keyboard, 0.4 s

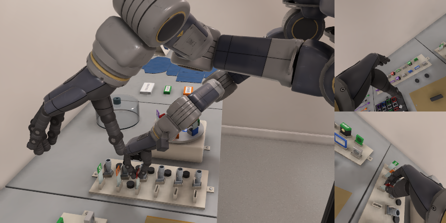R -78 537 686, -5 100 1, -97 -5 23, 2, tips 15 37 125, 24 55 126, 6 54 126, -10 40 66, -21 39 60. L -126 253 395, 0 100 0, 98 0 -18, 96, tips 15 12 123, 21 -106 124, 4 -106 125, -13 -107 122, -28 -104 102. Base. Camera 612, 1 44 90, 100 -1 0

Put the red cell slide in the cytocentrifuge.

R> r6 x2 thumb 1 7 -3 index -1 -3 -2 middle 0 -3 -2 ring 0 0 -2 little 0 0 -2
